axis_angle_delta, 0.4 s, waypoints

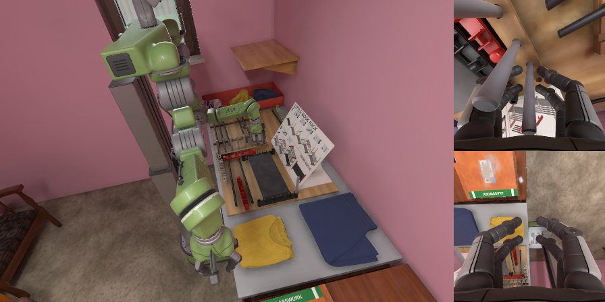R 127 -689 387, 0 0 -100, -100 0 0, 23, tips 18 -20 147, 18 19 147, -18 19 147, -18 -20 146. L 457 115 65, 15 -9 -98, 49 87 0, 22, tips 18 19 146, 18 -19 147, -18 -19 147, -18 19 147. Base. Camera 182 -925 952, 4 75 -66, 98 -16 -13

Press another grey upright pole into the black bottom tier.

right position: 0.0 0.0 0.0; gripper: 2.3; thumb: 0.0 0.0 0.0; index: 0.0 0.1 0.0; middle: 0.0 0.0 0.0; ring: 0.0 0.0 0.0
left position: 0.0 0.0 0.0; gripper: 1.0; thumb: 0.0 -0.6 0.0; index: 0.0 0.8 0.0; middle: 0.0 0.7 0.0; ring: 0.0 -0.7 0.0
base: 0.0 0.0 0.0
